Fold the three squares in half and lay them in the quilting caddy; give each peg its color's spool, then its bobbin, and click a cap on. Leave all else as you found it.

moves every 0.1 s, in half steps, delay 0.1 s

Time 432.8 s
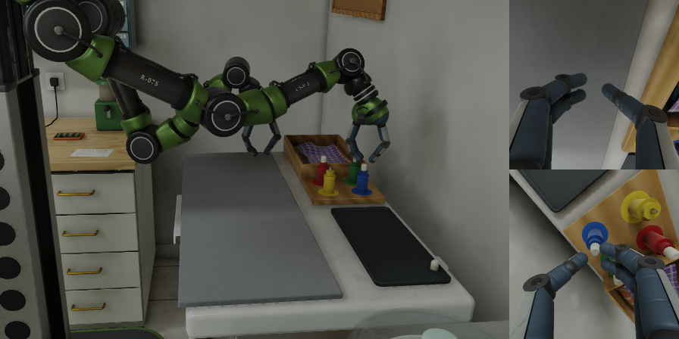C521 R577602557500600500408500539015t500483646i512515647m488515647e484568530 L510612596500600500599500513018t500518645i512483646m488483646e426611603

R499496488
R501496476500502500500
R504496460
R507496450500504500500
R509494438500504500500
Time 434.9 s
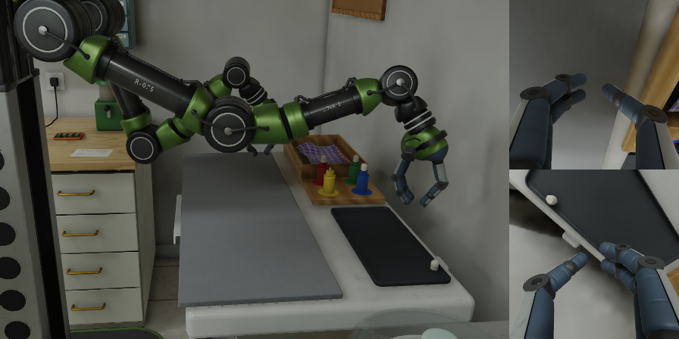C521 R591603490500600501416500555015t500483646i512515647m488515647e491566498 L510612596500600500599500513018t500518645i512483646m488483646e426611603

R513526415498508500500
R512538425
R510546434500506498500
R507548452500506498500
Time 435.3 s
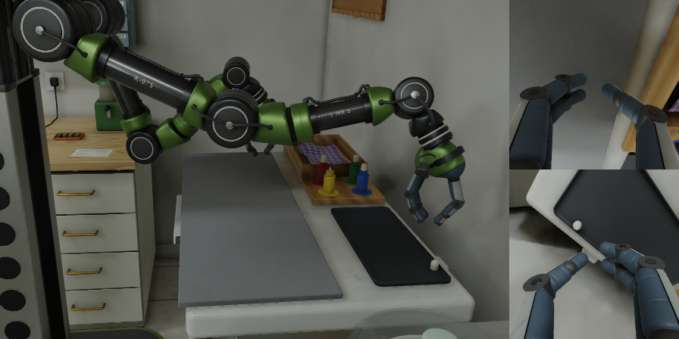C521 R593607475499600500419499559015t500483646i512515647m488515647e493562491 L510612596500600500599500513018t500518645i512483646m488483646e426611603

R502548466
R501542480500504498500
R499538488
R498528494500502500500
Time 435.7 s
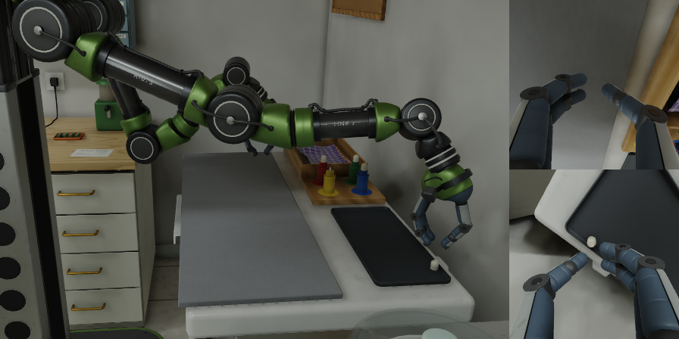C521 R595615468500600500421499561015t500483646i512515647m488515647e494559488 L510612596500600500599500513018t500518645i512483646m488483646e426611603

R496520498
hold
R496502502
hold
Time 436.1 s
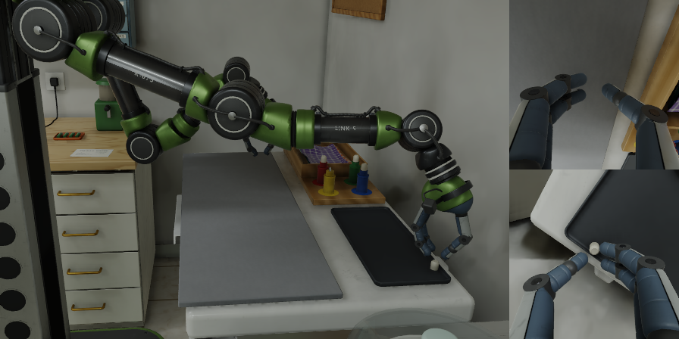C521 R595620467500600501421499561015t500483646i512515647m488515647e495557487 L510612596500600500599500513018t500518645i512483646m488483646e426611603

hold
hold
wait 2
R494496502
R492494504
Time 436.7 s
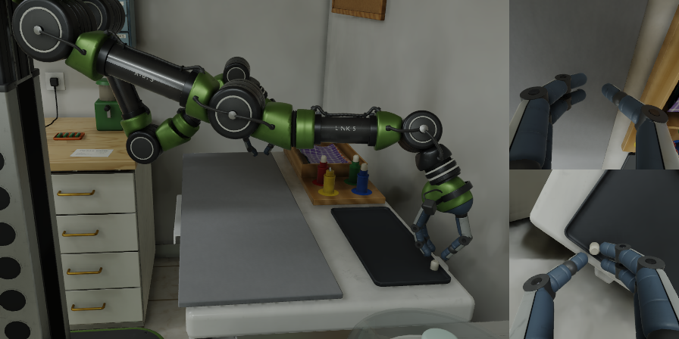C521 R595620467500600501421499561015t500483646i512515647m488515647e495556488 L510612596500600500599500513018t500518645i512483646m488483646e426611603

hold
hold
R496496502
hold
hold
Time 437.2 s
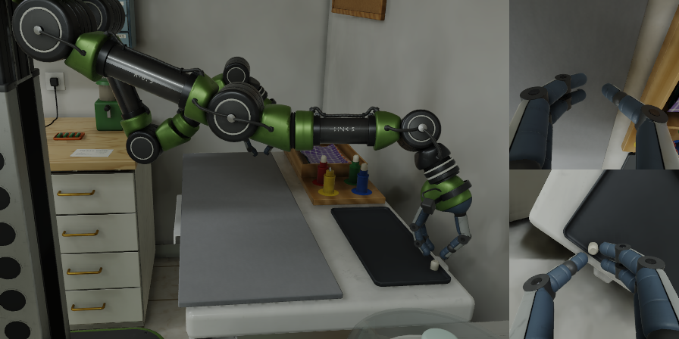C521 R595619467500600501421499561015t500483646i512515647m488515647e495558488 L510612596500600500599500513018t500518645i512483646m488483646e426611603

R498502500498500498500
R500508500
R500516500
R498518500
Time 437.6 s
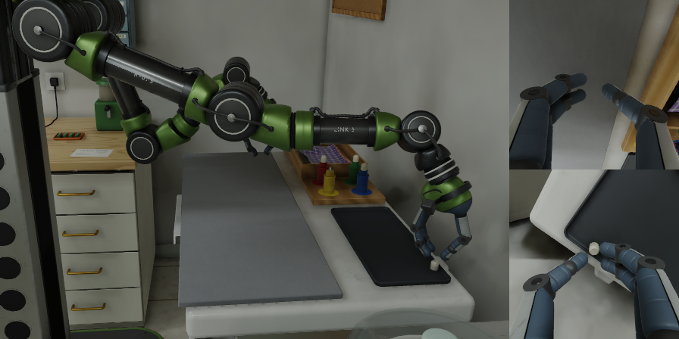C521 R595621467500600500421500561015t500483646i512515647m488515647e495556488 L510612596500600500599500513018t500518645i512483646m488483646e426611603

R496518502
R496516502
R496512502
hold
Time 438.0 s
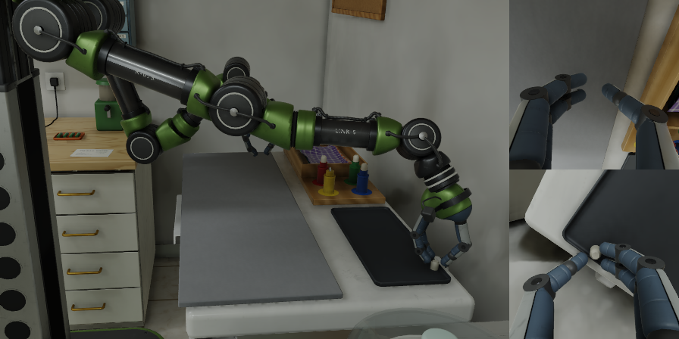C521 R596624467500600500421500561015t500483646i512515647m488515647e496554488 L510612596500600500599500513018t500518645i512483646m488483646e426611603

R494502502
hold
hold
Rt500504500i500495500m500496500
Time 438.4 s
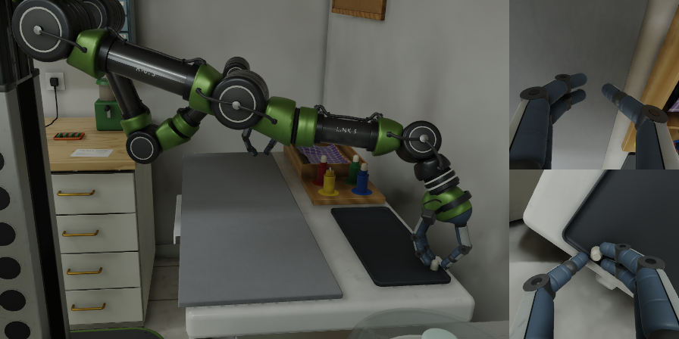C521 R596625467500600500421501561015t500484645i512515647m488515647e497552488 L509612596500600500599500513018t500518645i512483646m488483646e426611603

Rt500505500i500494500m500495500
Rm500495500
Rt500505500i500494500m500495500
R492500502t500499500i500499499m500495500
